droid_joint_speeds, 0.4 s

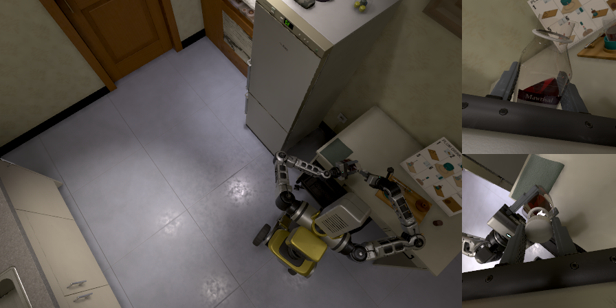R joints 96 43 -69 108 93 -71 -137, 474 -58 211, 38 54 -75, 50 -80 -32, 37. L joints 66 38 -82 118 -18 -43 -135, 524 -10 132, 82 -58 0, -43 -61 -66, 54. Torso joints 223. Base. Camera -333 283 1679, 27 23 -94, 62 -79 -1

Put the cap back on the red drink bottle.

[-0.03, -0.07, -0.05, -0.03, -0.08, 0.02, 0.03, 0.75, 0.00, 0.00, 0.00, 0.00, 0.00, 0.00, 0.00, 0.60, 0.000, 0.000, 0.000, 0.000]
